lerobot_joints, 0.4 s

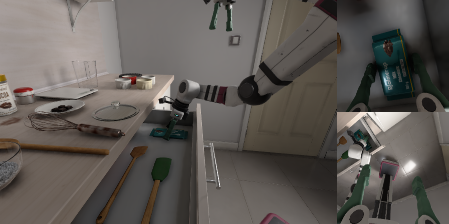R joints 106 1 17 -157 115 -153, 525 44 444, 0 0 -100, 0 -100 0, 100. L joints 31 6 54 -11 -70 -125, 539 316 16, 26 27 -93, 71 -70 0, 88. Torso joints 803. Camera 30 686 356, 75 -55 -37, -59 -81 0
{"right_j1.pos": 105.7, "right_j2.pos": 1.0, "right_j3.pos": 17.0, "right_j4.pos": -156.8, "right_j5.pos": 115.3, "right_j6.pos": -152.9, "right_grip.pos": 100, "left_j1.pos": 30.7, "left_j2.pos": 5.6, "left_j3.pos": 53.9, "left_j4.pos": -10.8, "left_j5.pos": -69.9, "left_j6.pos": -125.2, "left_grip.pos": 88, "t1.pos": 802.8}

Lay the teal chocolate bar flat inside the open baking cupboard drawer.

{"right_j1.pos": 105.2, "right_j2.pos": 0.9, "right_j3.pos": 18.3, "right_j4.pos": -156.8, "right_j5.pos": 116.0, "right_j6.pos": -152.6, "right_grip.pos": 100, "left_j1.pos": 28.7, "left_j2.pos": 5.8, "left_j3.pos": 62.6, "left_j4.pos": -10.3, "left_j5.pos": -76.2, "left_j6.pos": -127.4, "left_grip.pos": 88, "t1.pos": 802.7}
